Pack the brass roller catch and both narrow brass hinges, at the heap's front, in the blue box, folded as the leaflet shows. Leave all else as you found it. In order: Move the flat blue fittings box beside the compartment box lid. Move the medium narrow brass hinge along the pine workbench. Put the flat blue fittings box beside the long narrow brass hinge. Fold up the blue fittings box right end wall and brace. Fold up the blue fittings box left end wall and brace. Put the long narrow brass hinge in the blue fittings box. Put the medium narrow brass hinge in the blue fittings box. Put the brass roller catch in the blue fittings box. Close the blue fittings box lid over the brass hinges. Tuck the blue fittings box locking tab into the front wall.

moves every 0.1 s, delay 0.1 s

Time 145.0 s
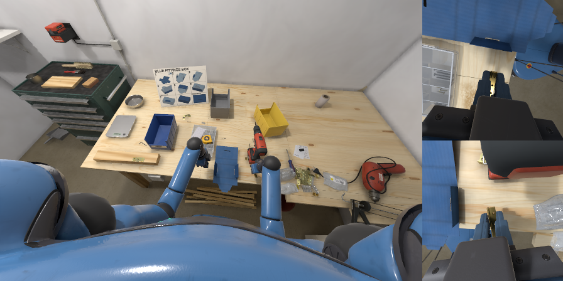C557 R563702328496597525599500517014e554654235 L492699335519598498489500401012e452653262

R484496500500483500500
R484496501500483501500
R483497502499483501500
R482498502500483500500
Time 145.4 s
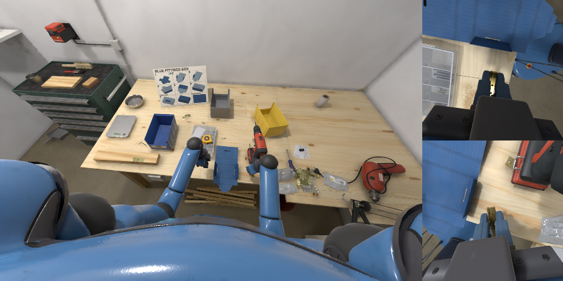C557 R556701328489597522591500542014e554654236 L492699335519598498490500401012e452653262

R481499504500482500500
R481499505500482500500
R480500506500483500500
R479501507500483500500
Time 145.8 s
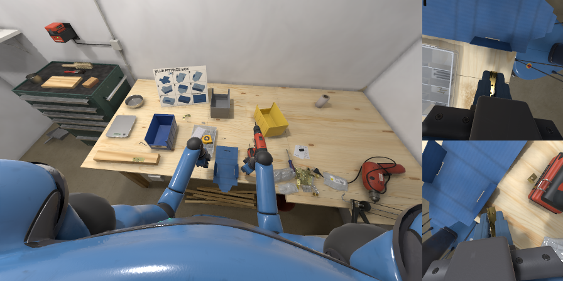C557 R547700330484597519576500565014e554654239 L492699335519598498490500401012e452653262

R479500509500483500500
R478500510500483501500
R478501510500482501500
R478502510500482500500
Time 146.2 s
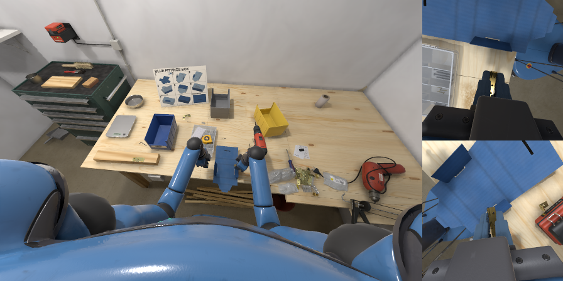C557 R538701334479597514556500583014e554654246 L492699335519598498490500401012e452653262

R478502510500483500500
R479501510500483500500
R479501510500483500500
R479501509500483500500
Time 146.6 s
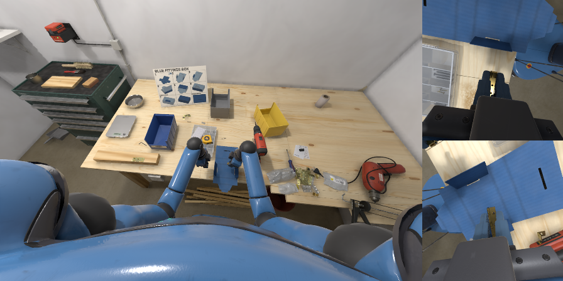C557 R528702339477597507531500595014e552653254 L492699335519598498490500401012e452653262

R482501508500485500500
R486501506500489501500
R493500503500494501500
hold
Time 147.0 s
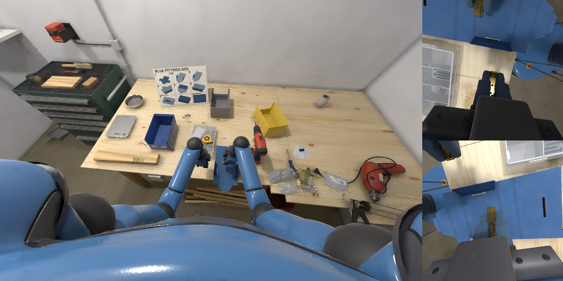C557 R521702342475597502512501599014e550651262 L492699335519598498490500401012e452653262

hold
hold
hold
R500513500
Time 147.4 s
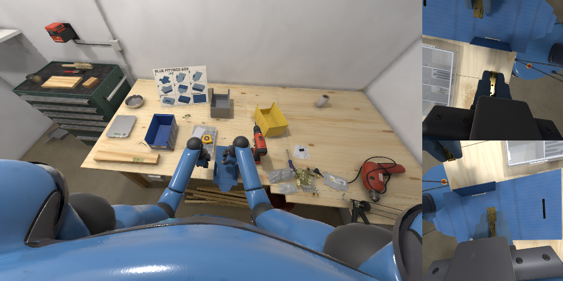C557 R521702342475597502511501599014e550651262 L492699335519598498490500401012e452653262

R501527499
R502530499
R502527499
R501521499
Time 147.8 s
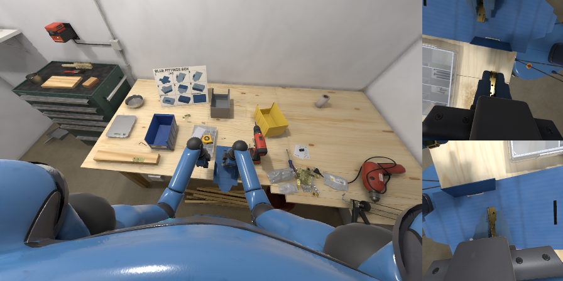C557 R521713342475597502511501599014e550651262 L492699335519598498490500401012e452653262

R500515499501500499514
R500507500501500499511
hold
hold
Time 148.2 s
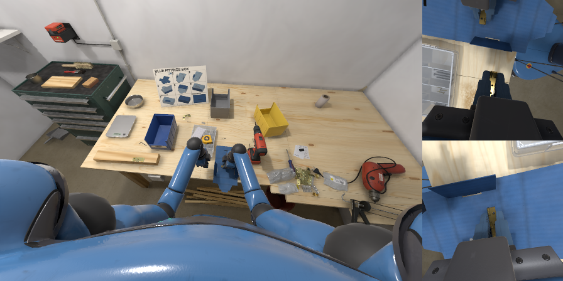C557 R521718342476597503511500599014e550651262 L492699335519598498490500401012e452653262

hold
hold
hold
hold
R500487500
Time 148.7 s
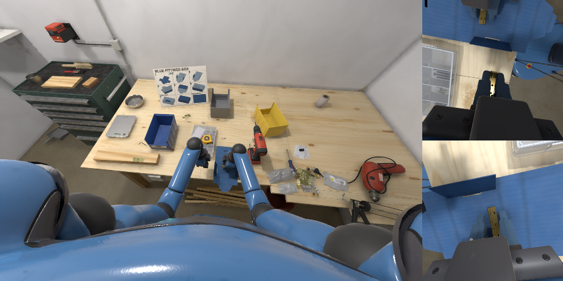C557 R521718341476597503511500599025e550651262 L492699335519598498490500401012e452653262

R500473499
R502467498
R506468494
R519475484499501500500
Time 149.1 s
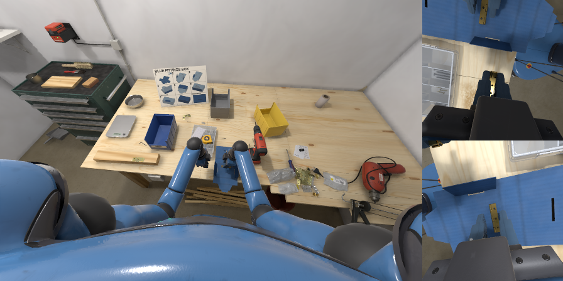C557 R522709341476597503511500599025e550652260 L492699335520598498490500401012e452653262

R532485473499502499500
R539492467500502498500
R542495465500502498500 L503500499
R545497467499502498500 L515500498500500501500
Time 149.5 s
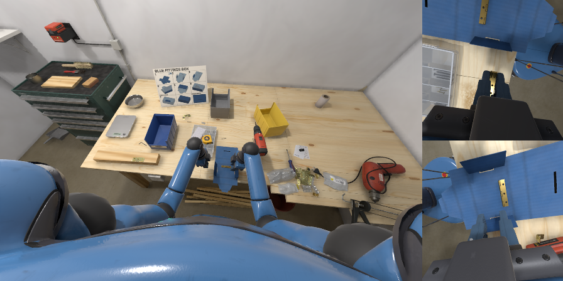C557 R534701331477597504513500599025e554654250 L492699335520598498490500401012e452653262

R547497470500502497510 L529501498500500502500
R549498474501502497500 L538502499500500503500
R551499477501501496500 L542503499501500503500
R553499481501501496500 L543503498501500502500
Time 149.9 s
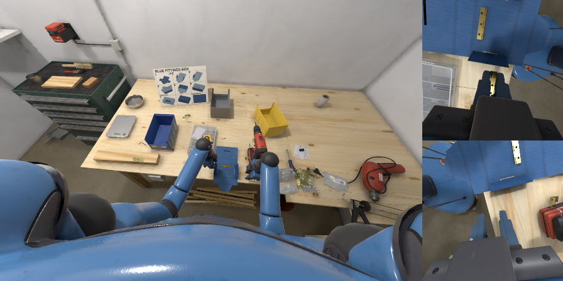C557 R554699318480598505516498599025e554654237 L503700334516599498490500401012e456652266

R554499484502502496500 L542503498500500502500
R555498486502501495500 L543503498500500503500
R556498488502501495500 L541505498500501503500
R556498489503501495500 L532514498
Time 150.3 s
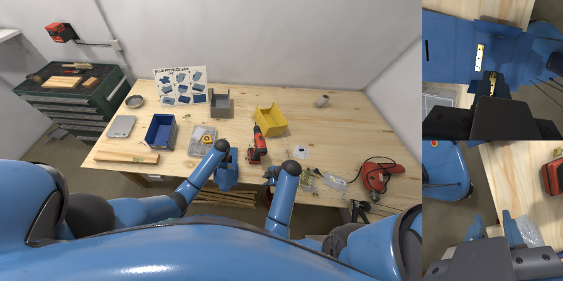C557 R578698311486599508518494598035e553654234 L522702333512599498490500401012e466649272

R557499489503501495500 L521524499500500501500
R556499488502501495500 L509529500
R556500488503501494500 L502528501
R556502489503501495500 L499522500501500499500
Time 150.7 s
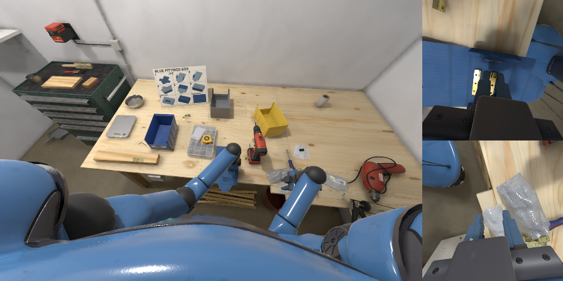C557 R602698306492599513519489598035e555654239 L532711333509600498489499401012e472646276

R556503489503501495500 L499515499
R556505488504501495500 L499508499
R555507488505501496500
R554509489505501496500
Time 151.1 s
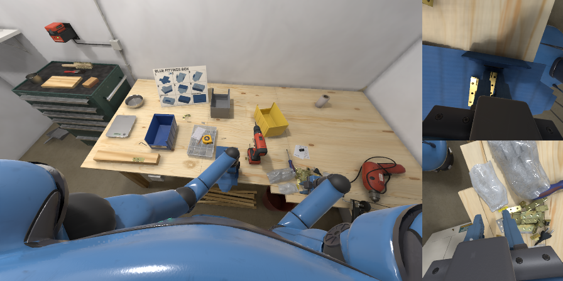C557 R627699301499598518520482596035e563654244 L532719333510599499489500401012e473646276

R553509489505501496500
R545507490504500496500
R535505492503500497500
R520503496
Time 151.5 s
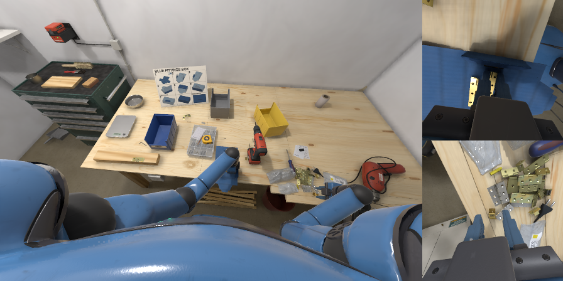C557 R649703296504597526519474595035e574652247 L532718333510599499489500401012e472646276

R507501498
hold
hold
hold
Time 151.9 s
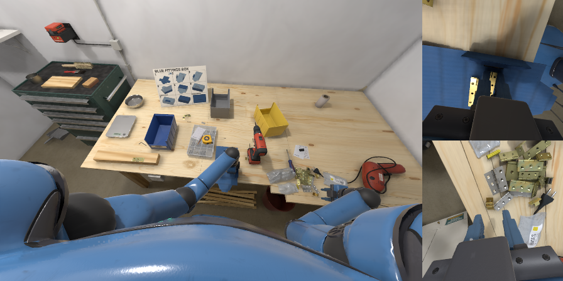C557 R654704295505596527519473594035e578651248 L532718333510599499489500401012e472646276

hold
R500509502500502499493 L500500500500500500515
R499518503500505499500 L500500500500500500511
R499522503500505500500
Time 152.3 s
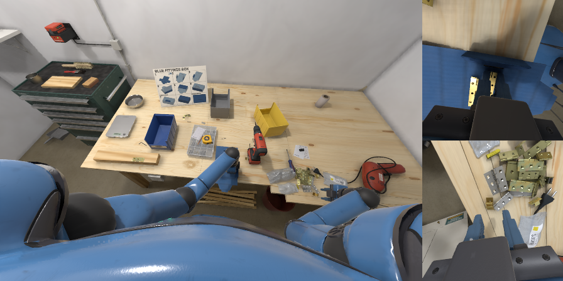C557 R654705295506596527520473594035e577651248 L532719333510599499489500401012e472646276

R500521503500505500500
R500517503500504500500
R500513503
R501510503
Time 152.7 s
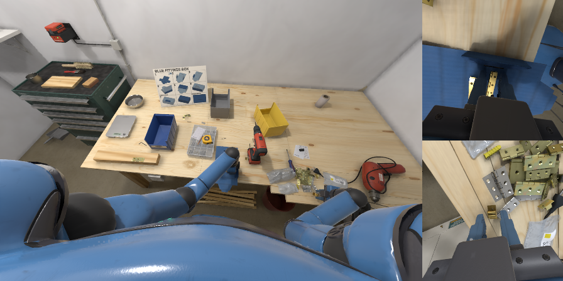C557 R654714297507596526527473592028e577651248 L532719333510599499489500401023e473646276

R501508503
R500505501
hold
R499500500500500500494
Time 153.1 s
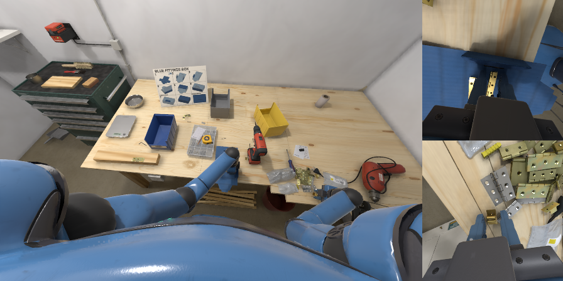C557 R654718298508596526527473592028e578651249 L532719333510599499489500401023e472646276

hold
hold
hold
R500500500500500500494
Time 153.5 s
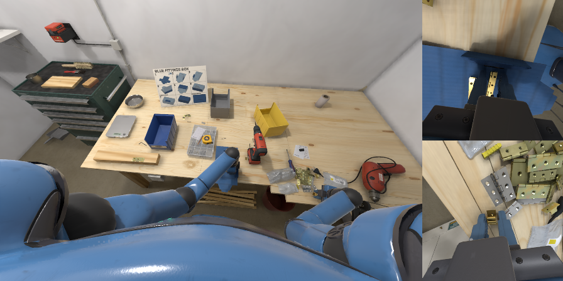C557 R654718298508596526527473592022e578651249 L532719333510599499489500401023e472646276

hold
R500499499500500500494
hold
R500500500500500500494
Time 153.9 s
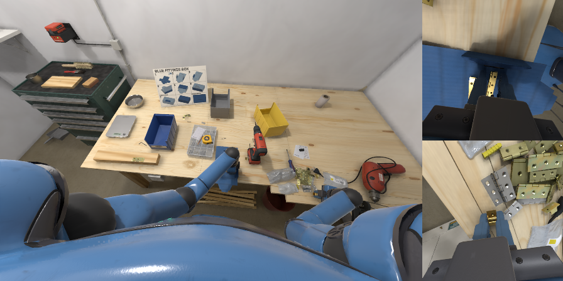C557 R654718298508596526527473592015e578651249 L532719333510599499489500401023e472646276

hold
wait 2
R500486500 L500487500
R499472500 L499475500500500500494
R496467500 L495471499503500499500
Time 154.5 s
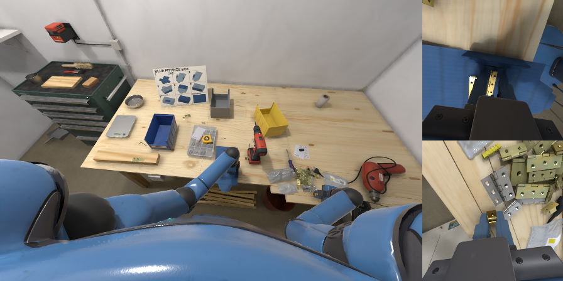C557 R654716298508596526527473592015e577651249 L532716333510599499489500401023e472647276

R491468501 L491473498506501497500
R476473503498499501500 L485481498510502495500
R460482506496498502500 L480490499513502494500
R450491509495497502500 L477496499515502493494
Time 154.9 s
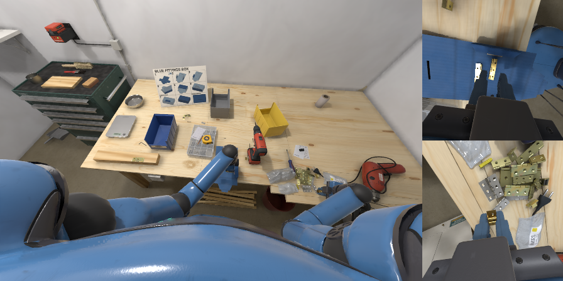C557 R649702298507597525527474593015e573652248 L528705333514599508488510401017e466650269

R446496509495497503500 L477498499516502493500
R446498509495498503500 L477498498516502493497
R447499509495498503500 L478497498515502493500
R446499510495497503500 L479497498515501493497
